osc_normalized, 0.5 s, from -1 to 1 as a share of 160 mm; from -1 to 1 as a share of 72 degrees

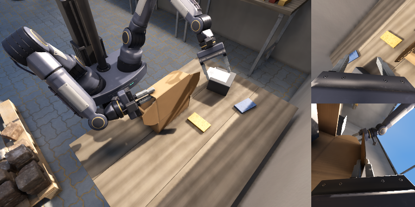R 508 -59 213, 30 94 17, -51 1 86, 10. L 608 246 182, 69 -14 -71, -61 -63 -48, 80. Base. Camera 840 -350 706, -45 42 -79, 69 72 -1

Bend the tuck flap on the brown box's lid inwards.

[0.007, -0.006, 0.010, 0.000, 0.052, -0.001, 0.03, 0.000, 0.000, 0.003, 0.000, 0.000, 0.000, -0.20, 0.000, 0.000, 0.000]
